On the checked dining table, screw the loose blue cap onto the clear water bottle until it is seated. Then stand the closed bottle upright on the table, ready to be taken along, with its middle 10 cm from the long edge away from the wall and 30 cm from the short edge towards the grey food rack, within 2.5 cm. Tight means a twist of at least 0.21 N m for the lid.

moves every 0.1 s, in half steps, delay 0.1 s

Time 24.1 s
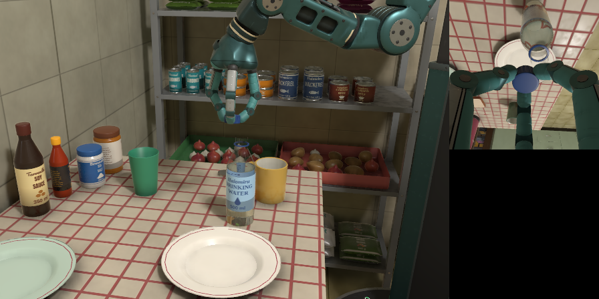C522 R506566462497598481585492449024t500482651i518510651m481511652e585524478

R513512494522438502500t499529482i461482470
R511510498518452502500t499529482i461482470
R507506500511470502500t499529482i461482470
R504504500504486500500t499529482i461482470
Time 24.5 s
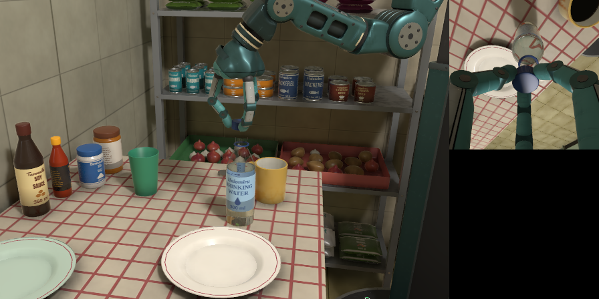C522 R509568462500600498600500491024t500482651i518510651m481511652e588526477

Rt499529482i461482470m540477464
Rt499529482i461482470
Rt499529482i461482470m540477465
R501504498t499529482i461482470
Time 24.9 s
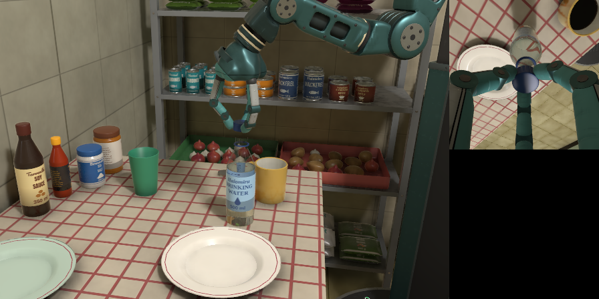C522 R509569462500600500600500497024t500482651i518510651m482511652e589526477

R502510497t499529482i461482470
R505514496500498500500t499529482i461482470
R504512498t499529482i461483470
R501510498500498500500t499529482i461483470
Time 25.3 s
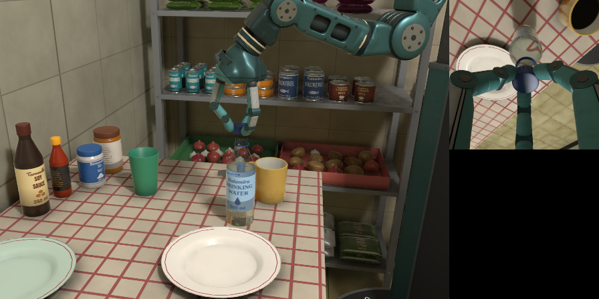C522 R510570461500600500600500497024t500482651i518510651m482511652e590526477

R500510500500498500500t499529482i461483470
R500512500t499529482i461483470
R500514500t499529482i461483470
R500514500t499528483i461483471
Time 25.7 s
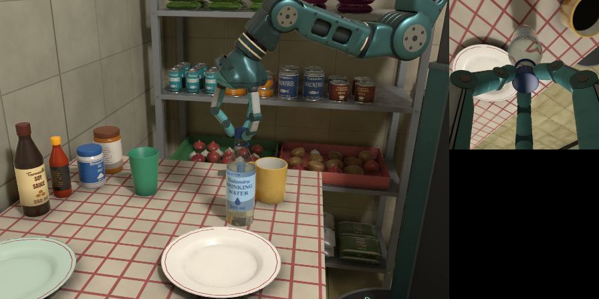C522 R510573461500600500600500499024t500482651i518510651m482511652e590527478

R500514500t499528483i461483471
R502512501t499528483i461483471
R502508501t499528483i461483471
Rt499528483i461483471
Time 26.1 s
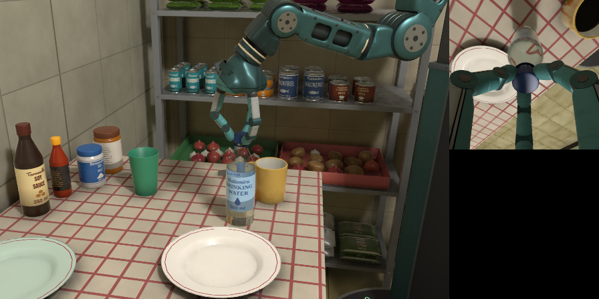C522 R510575461500600500600500499024t500482651i518511651m482511652e591527478

R500508500501500498500t499529483i461483471
Rt499529483i461483471
Rt499529483i461483471
Rt499529482i461483471
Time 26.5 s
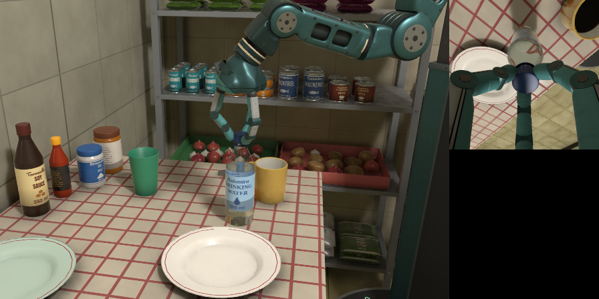C522 R510575462500600500600500499024t500482651i518511651m482511652e591527478

Rt499529482i461483471
Rt499529482i461483471
Rt499529482i461483471
Rt499529482i461483471
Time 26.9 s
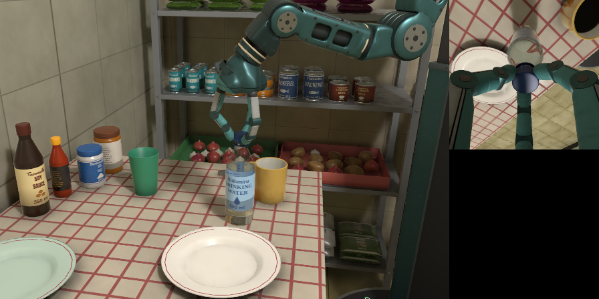C522 R510575462500600500600500499024t500482651i518510651m482511652e591527478

Rt499529482i461483471
R504514498500506500500t499528482i461483471
R504518498500514500500t499528482i461483471
R506520499499536497500t499528482i462483471
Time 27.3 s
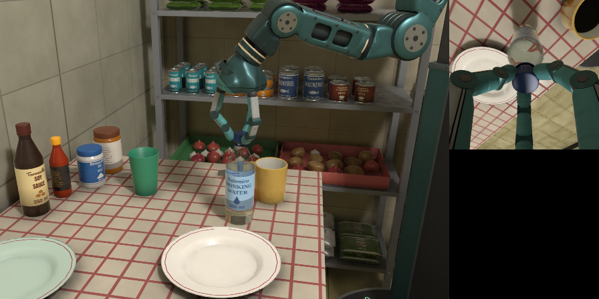C522 R510575461499600500600501496024t500482651i518510651m482511652e591527477

R504520500500562496500t499528483i462483472
R503520499500586496500t499528483i462483472
R504520498500598496500t499528483i462483472
R504520498500606496500t500531481i463479470m538478469
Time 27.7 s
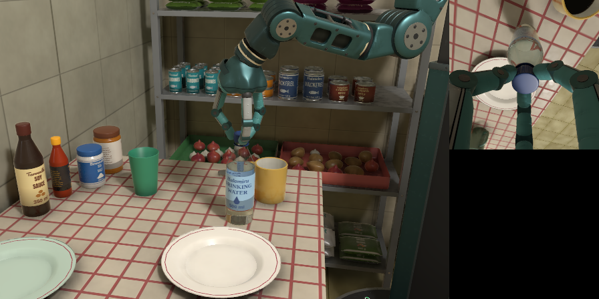C522 R510575462500600500591500459024t500482651i518510651m482511651e588525475

R504520500502608497500
R506520499502608497500
R506520499502606497500
R506520499503606495500
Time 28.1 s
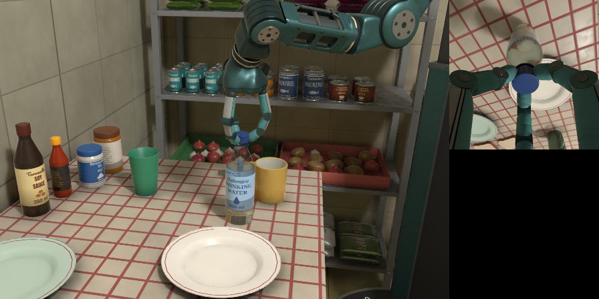C522 R510575462500600499538500407024t500482651i518510651m482511651e578519469

R506520499503606492500
R506520499504598490500
R504520498504588490500
R506520499503588492500
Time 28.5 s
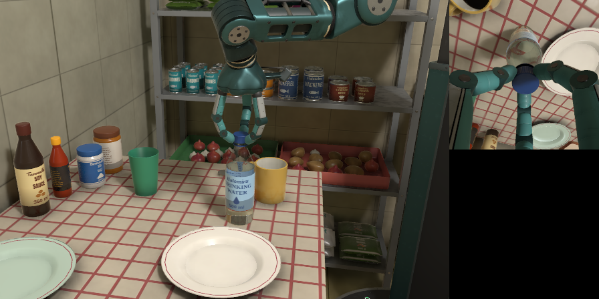C522 R510575462502600501466501406024t500482651i518510651m482511651e564507466

R507520500502596497500
R508520498502602501500
R508520498502606501500
R508520498503608499500
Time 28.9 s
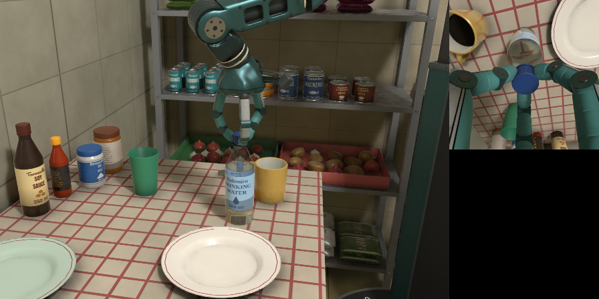C522 R510576462502600501415502447024t500482651i518510651m482511651e552492467

R508520498502608497500e501514536
R507520497502608497500e525556539
R507520497502608497500e547582542
R507520497500606500500
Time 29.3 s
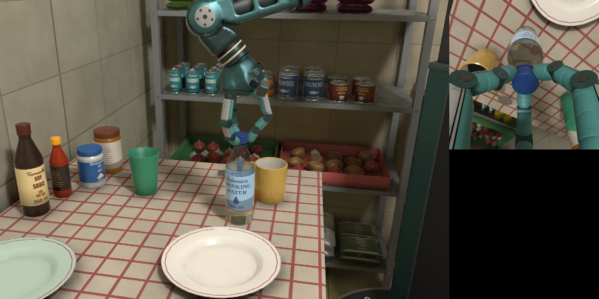C522 R510576461502600502402502521024t500482651i518510651m481511651e551494474

R507520497498604503500
R506522499498602506500
R506526499498600503500
R505530496497596501500
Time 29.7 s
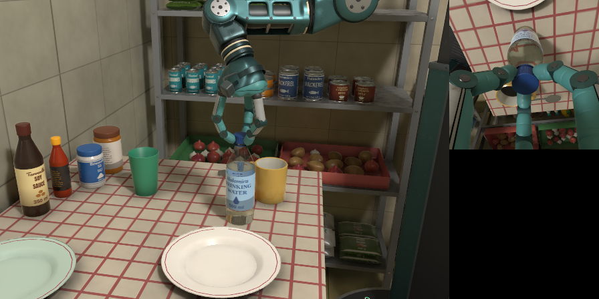C522 R511576461500600501442499581024t500482651i518510651m481511651e565511481

R505532496498584499500
R505532496499566497500
R504532498499538497500
hold
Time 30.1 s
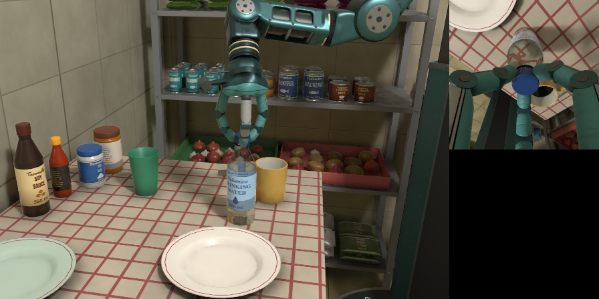C522 R511576461499600500497500600024t500482651i518510650m481511651e576519483

hold
R506540502501504498500
R511544502501512498500
R511544502502524497500
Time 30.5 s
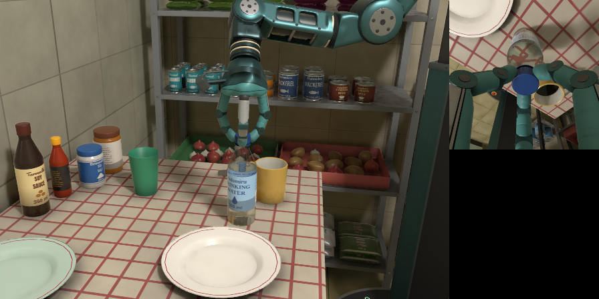C522 R511576461499600499504501600023t500482651i518510650m481511651e577520483

R509544501502538494500
R506544502502552494500
R506544502500564496500
R509544501500564496500
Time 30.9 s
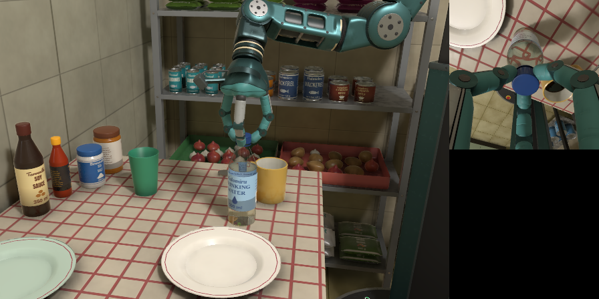C522 R511576461498600500528501596023t500482650i518510650m481511650e581523483

R509544501500556496500
R506544502502534494500
hold
R506542502503506495500
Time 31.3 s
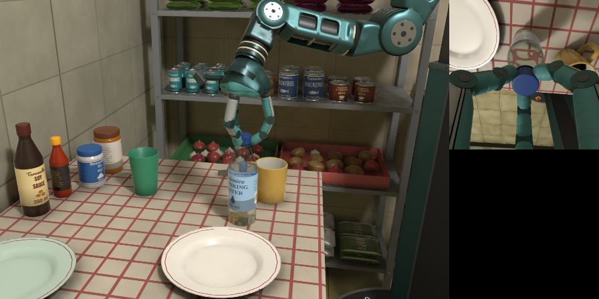C522 R511576461498600499559502580024t500482651i518510650m481511650e587525482

hold
hold
R508526503
R508506503
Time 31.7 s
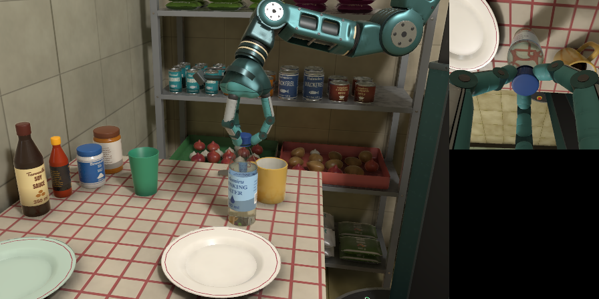C522 R511576461498600499560502580024t500482651i518510650m481511650e587526482

R509484501500502496500
R514464500
R540460500500498500500
R570476497500494500500
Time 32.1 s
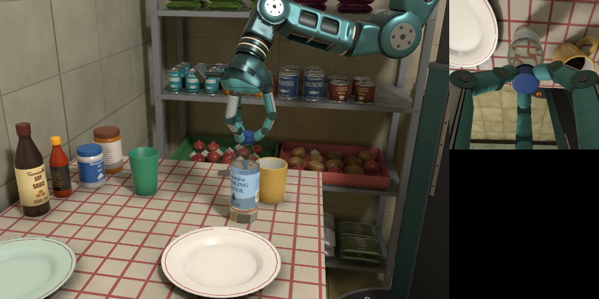C522 R513573461501600500561500579024t500482651i518510651m481511651e589527482

R580492497500494500500
R570502497500496500500
R542514498500496500500
R517524499t500530481m539477468
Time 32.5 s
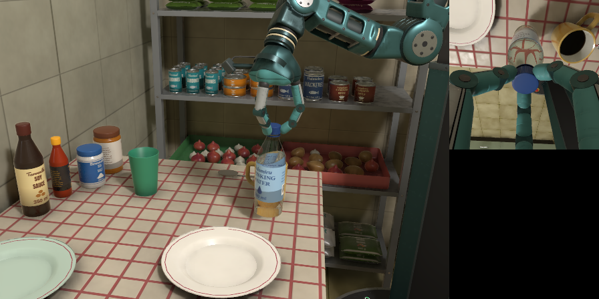C522 R527570461500600500558500581024t500482651i518510651m481511651e601530483

R503524499
R500520500
R503512499
hold
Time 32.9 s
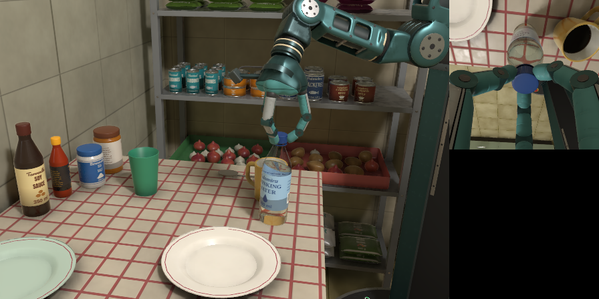C522 R530576461500600500557500582024t500482651i518510651m481511651e604531484

hold
hold
R499502502t500523487i471483480m532482478
R498502503t500508496i489494495m512493495
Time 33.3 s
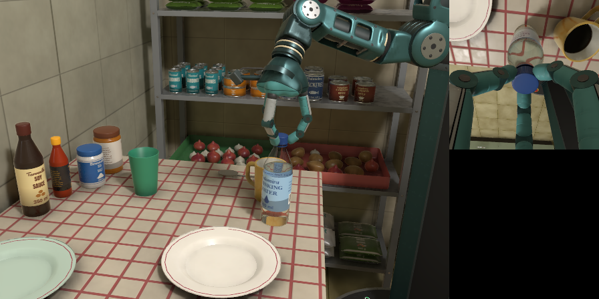C522 R530576461500600500557500582024t500482651i518510650m481511651e604531484

R498500503t500499500i500500501m500500501
Rt500499500i501500500m499501500
Rt500499500
Rt500499499i501500499m499501499
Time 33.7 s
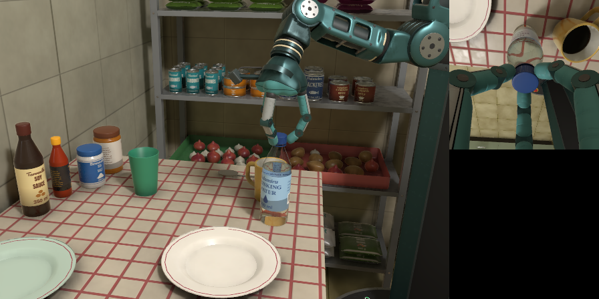C522 R529575461500600500557500582028t500479651i520511652m480512652e604531484

R500500500t500494500i504503500m495503500
R500494500t500485500i512507500m489507500
R500480500t500487501i513508500m491505500
R500462500t500492501i508505501
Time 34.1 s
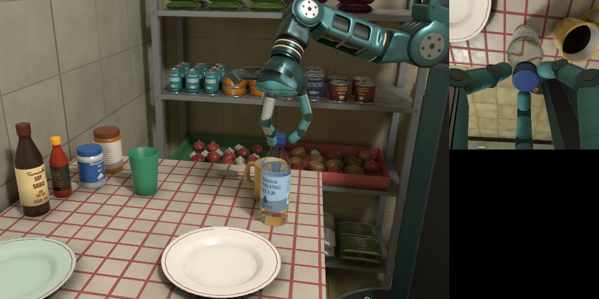C522 R529575461500600500557500582041t500472651i525514651m474515652e604531484

R503448502500500504500i502501501m498501501
R508442503498500511500
R517452504495500518500
R523464505494500525500
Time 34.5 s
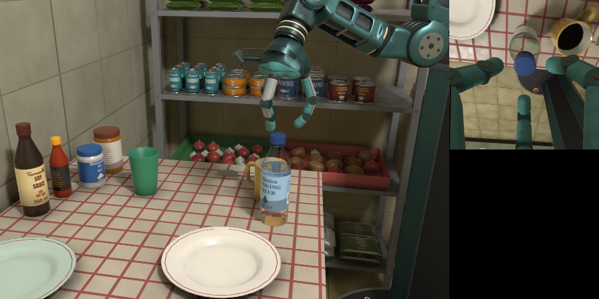C522 R530565462496600499557503582056t500464652i532519652m469518653e604531484

R525470506493500526500
R522472507493500526500
R517480504494500520500
R511488502496500514500
